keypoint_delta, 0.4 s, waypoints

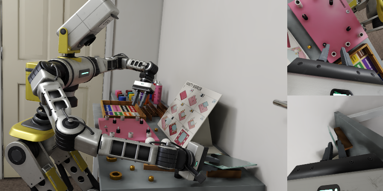R 266 373 868, 84 26 49, -22 97 -13, 17. L -6 310 1409, -27 88 -39, -83 0 56, 36. Base. Camera 430, 2 18 98, 100 -8 0

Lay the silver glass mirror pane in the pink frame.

R499500500500496499504488502 L500500500 B500500500
